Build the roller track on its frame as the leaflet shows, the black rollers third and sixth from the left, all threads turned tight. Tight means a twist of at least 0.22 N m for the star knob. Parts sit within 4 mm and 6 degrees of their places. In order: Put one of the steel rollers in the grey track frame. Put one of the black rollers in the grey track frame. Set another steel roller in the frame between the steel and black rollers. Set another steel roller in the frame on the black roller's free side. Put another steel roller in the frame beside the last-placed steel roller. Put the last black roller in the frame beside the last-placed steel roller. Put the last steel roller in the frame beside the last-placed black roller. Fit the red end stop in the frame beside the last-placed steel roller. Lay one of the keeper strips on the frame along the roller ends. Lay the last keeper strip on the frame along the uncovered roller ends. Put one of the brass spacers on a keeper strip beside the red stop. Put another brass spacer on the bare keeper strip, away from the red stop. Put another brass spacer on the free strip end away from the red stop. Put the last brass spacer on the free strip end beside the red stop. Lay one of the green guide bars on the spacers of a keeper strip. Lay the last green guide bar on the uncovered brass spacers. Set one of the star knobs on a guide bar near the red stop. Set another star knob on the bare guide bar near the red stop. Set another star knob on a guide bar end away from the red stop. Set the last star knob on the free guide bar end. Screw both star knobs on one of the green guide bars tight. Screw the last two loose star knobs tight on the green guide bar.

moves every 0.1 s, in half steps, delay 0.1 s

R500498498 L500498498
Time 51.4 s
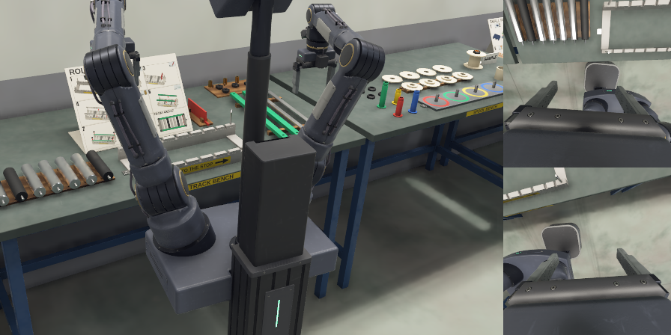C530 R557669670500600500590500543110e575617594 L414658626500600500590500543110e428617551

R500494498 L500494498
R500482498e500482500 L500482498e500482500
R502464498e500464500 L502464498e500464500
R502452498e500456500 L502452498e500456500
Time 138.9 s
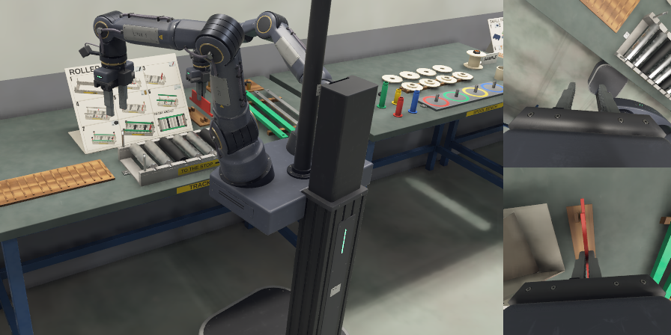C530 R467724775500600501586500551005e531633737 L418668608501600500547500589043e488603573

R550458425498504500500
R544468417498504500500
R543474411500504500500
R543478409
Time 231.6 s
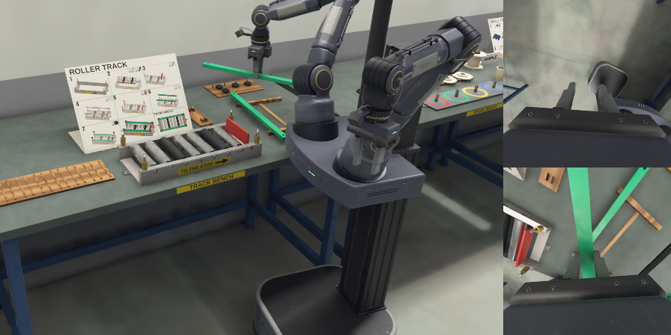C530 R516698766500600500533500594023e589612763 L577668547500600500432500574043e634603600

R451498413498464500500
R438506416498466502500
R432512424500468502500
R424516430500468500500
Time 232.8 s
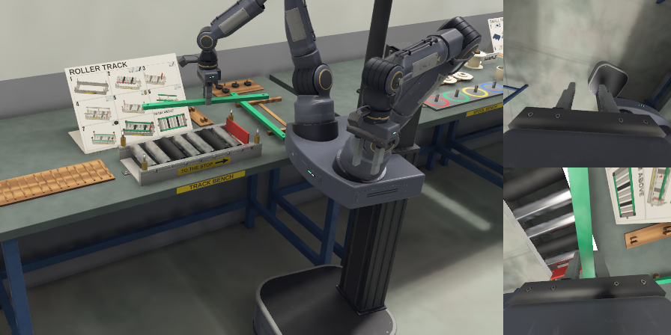C530 R468710722501600500463500593023e525602718 L577668546500600500432500574043e634603600

R415530460500476502500
R429524468500480504500
R451516479498486504500
R474506489
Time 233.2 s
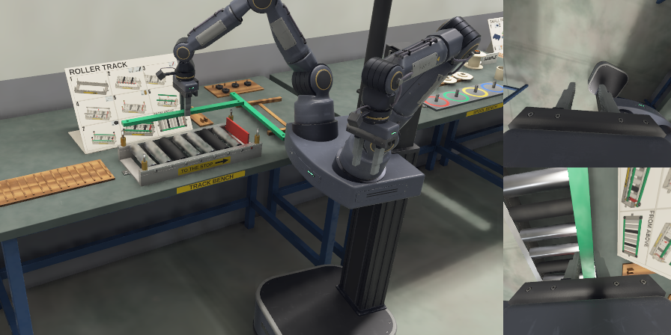C530 R452717714501600500448500586023e512610712 L577668546500600500432500574043e634603600

R492500500500498500500
hold
hold
hold
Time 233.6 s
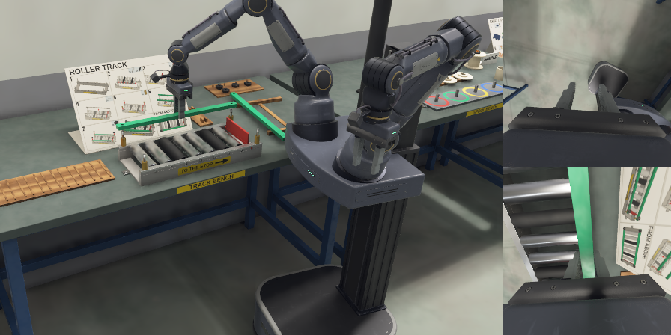C530 R450717713501600500447501585023e511611711 L577668546500600500432500574043e634603600

hold
R502496502
hold
R502496502
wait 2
R500506502
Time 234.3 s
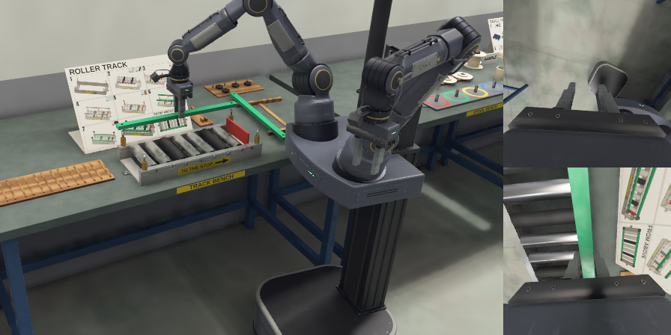C530 R450717713501600500447500585023e512611711 L577668546500600500432500574043e634603600

R500516502
R502518502
R502516502
hold
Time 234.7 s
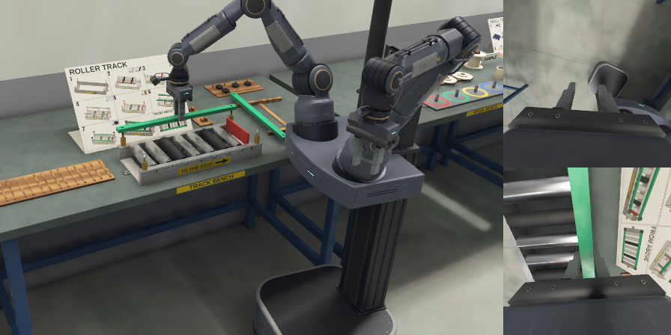C530 R449721713501600500447500585023e510613711 L577668546500600501432500574043e634603600

R502500502500500502500
hold
hold
R502520500
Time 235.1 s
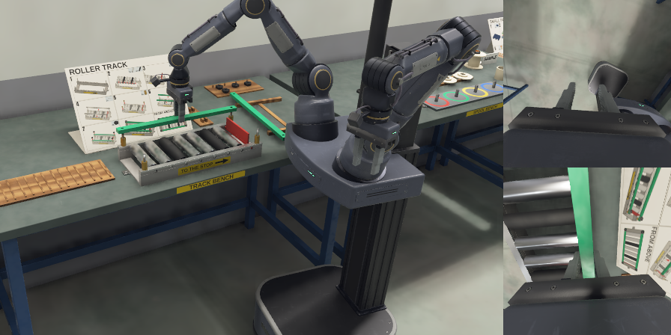C530 R449721713500600500447500585023e510612711 L577668546500600500432500574043e634603600

R502538500
R502528500
R502508500
hold
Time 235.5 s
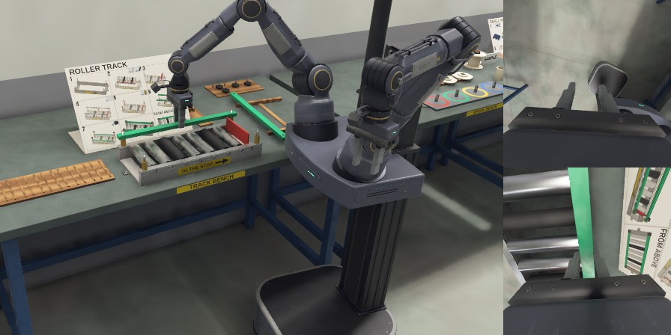C530 R449727713500600500447500585023e507615710 L577668546500600500432500574043e634603600

hold
R502502500500500500513
hold
hold
hold
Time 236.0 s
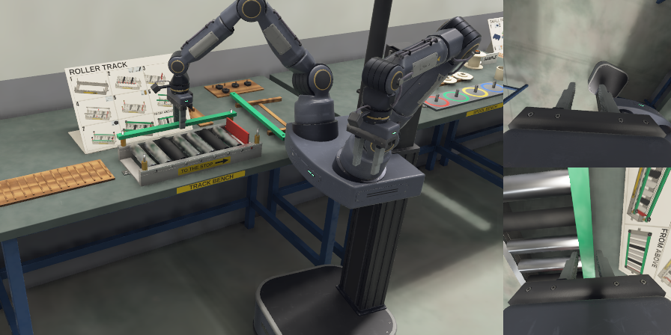C530 R450727713500600500447500585036e507615710 L577668546500600501432500574043e634603600

R502494502500500500504
R502468504500502500500e516486498
R506440506500506500500e532474503
R521430519500518500500e544464511
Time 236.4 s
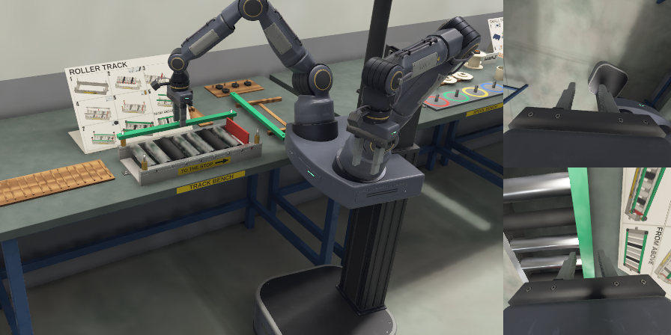C530 R450722713500600500448500585040e508614710 L577668546500600500432500574043e634603600

R535434533500530500500e550462517
R541446539498536500500e549464521
R543462539500536500500
R543472541500536500500
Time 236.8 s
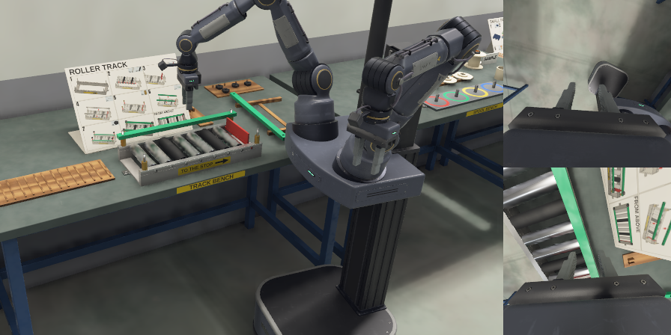C530 R458709721500600500472500596040e521604715 L577668546500600500432500574043e634603600

R545476543500538500500
R549482549500538498500
R550486553500536498500
R554492556500536500500
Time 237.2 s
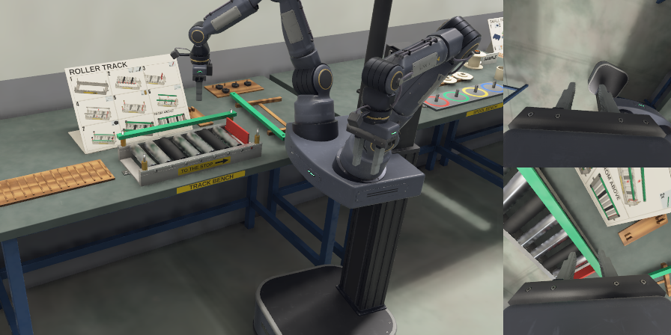C530 R468705732500600500500500600040e530600721 L577668546500600501432500574043e634603600

R556498560500538500500
R558504566500538500500
R560510570500536500500
R564514572500536498500
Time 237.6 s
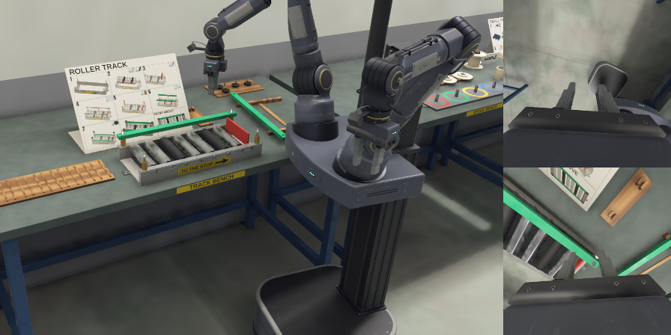C530 R481705746499600500528501596040e540598730 L577668546500600501432500574043e634603600

R566520570500536498500
R564526566500536500500
R564532566502538500500
R562538562502536500500
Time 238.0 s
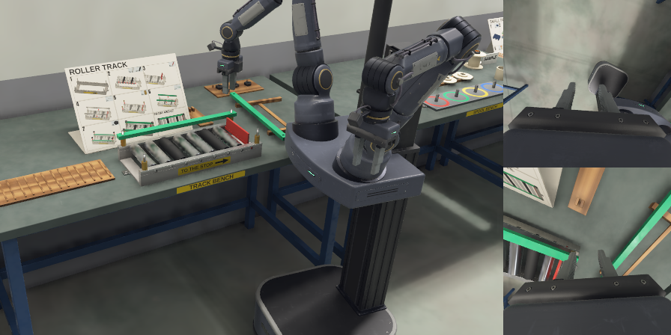C530 R495711761500600500554500584040e545598736 L577668547500600501432500574043e634603600

R562544558500536500500
R564552554500536500500
R565560552500538498500
R563564550502538500500
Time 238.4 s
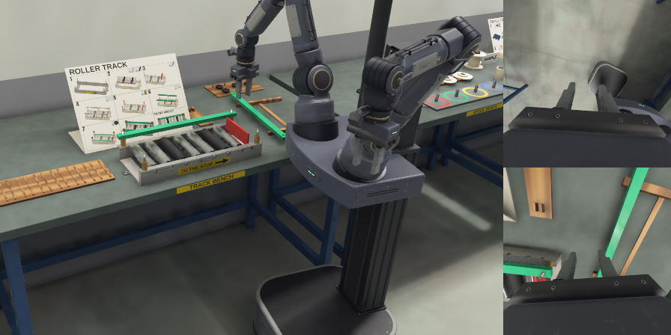C530 R508723772500600499575500566040e536600737 L577668547500600501432500574043e634603600

R563564546502536500500
R553554538500530500500
R541540529500522500500
R522518515500512500500
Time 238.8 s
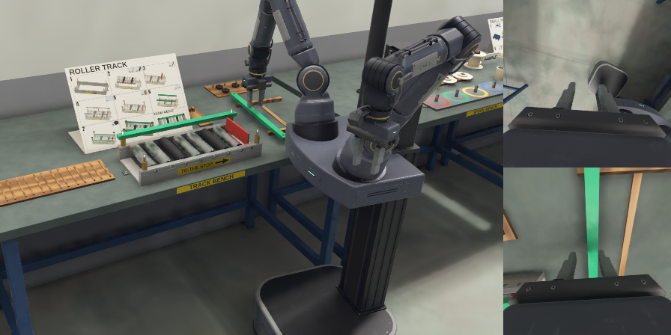C530 R519735781500600500588500547040e526607744 L577668547500600501432500574043e634603600

R508504504
hold
hold
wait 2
R500500498
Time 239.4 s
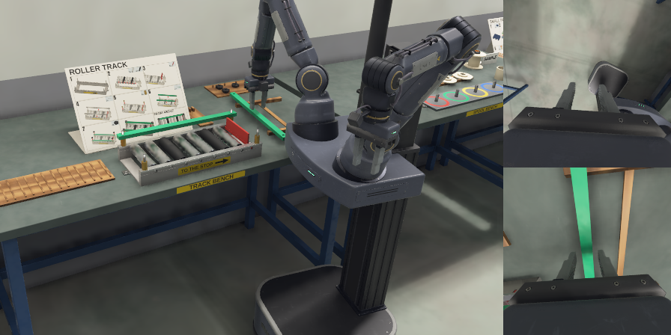C530 R520735781500600500589500545040e525608745 L577668547500600500432500574043e634603600

hold
hold
hold
R500518500
R500536500
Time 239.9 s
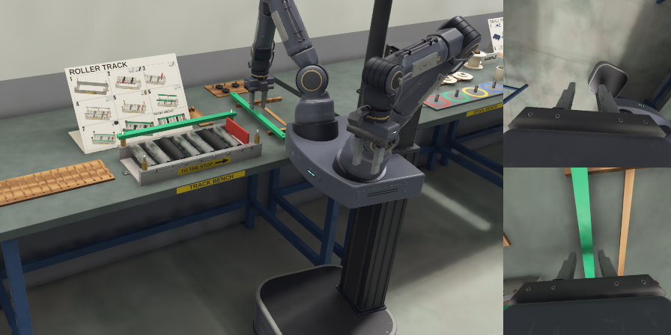C530 R520736781500600500589500545040e524609746 L577668547500600500432500574043e634603600

R502538502
R502530502
R500518500
hold
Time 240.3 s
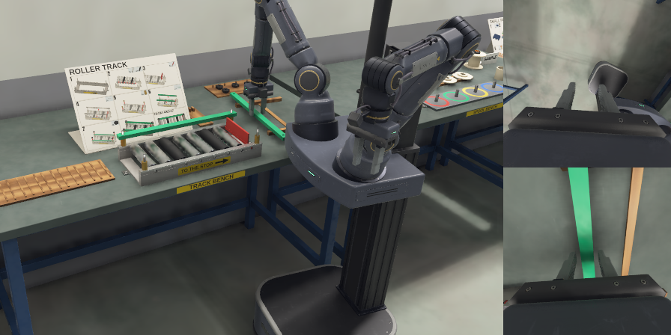C530 R520744781500600499589500545040e520613751 L577668547500600500432500574043e634603600

hold
R502498500500500500474
hold
hold
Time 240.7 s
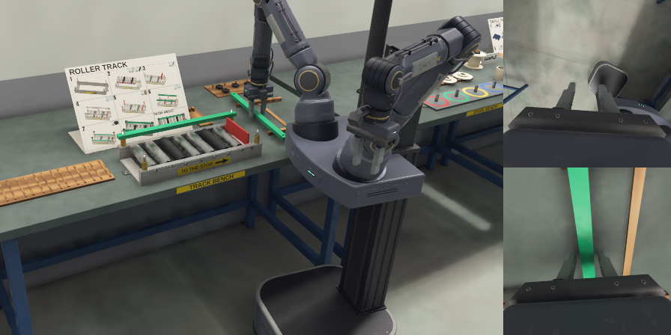C530 R520744781500600500589500545035e520613751 L577668547500600500432500574043e634603600

hold
hold
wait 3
R494472500502498500500
R484444502502496500500
